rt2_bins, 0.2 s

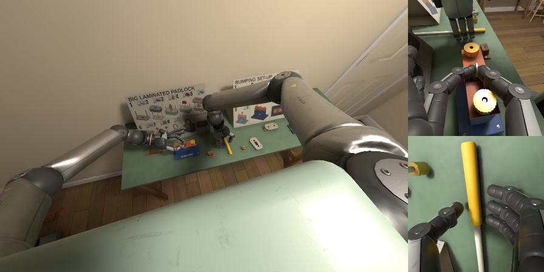R 465 -260 874, -16 -32 -93, 5 94 -33, 32, tips 0 -26 145, 23 24 146, 0 23 146, -23 20 144. L 485 -7 954, -23 -91 -34, -97 26 -4, 0, tips 0 9 145, 23 -82 143, 0 -6 147, -23 -82 143. Base. Head -16 58. Camera 120 -19 1600, 50 -15 -85, -28 -96 0

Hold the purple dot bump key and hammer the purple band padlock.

0 128 128 131 128 128 128 186 128 128 128 128 128 128 128 128 128 128 129 128 128 128 128 128 128 128 255 128 128 128 128 128 128 128 128 128 128 128 128 128 128 128 128 128
